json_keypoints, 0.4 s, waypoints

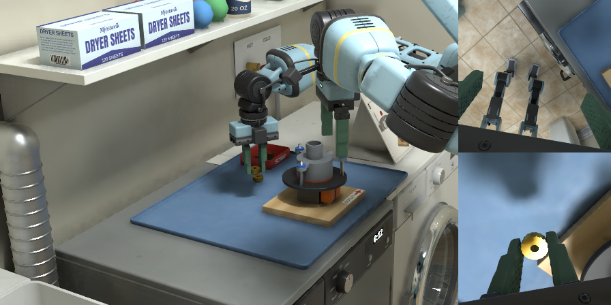R 534 -435 95, 1 0 -100, -97 -25 -1, 27. L 431 -20 306, 0 0 -100, 0 -100 0, 110. Base. Camera 735 1301 794, -8 -93 -35, -99 10 -5
{"right": {"points": [533.0, -434.1, 214.8, 556.8, -428.7, 95.0, 511.6, -440.5, 94.6]}, "left": {"points": [431.5, -20.3, 426.4, 431.5, -85.3, 306.4, 431.5, 44.7, 306.3]}, "base": [0.0, 0.0, 0.000]}

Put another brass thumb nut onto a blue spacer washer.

{"right": {"points": [490.8, -383.5, 264.9, 495.7, -374.2, 145.0, 486.7, -392.2, 144.9]}, "left": {"points": [431.6, -20.4, 425.9, 431.7, -85.4, 305.9, 431.6, 44.6, 305.9]}, "base": [0.1, 0.1, 0.000]}
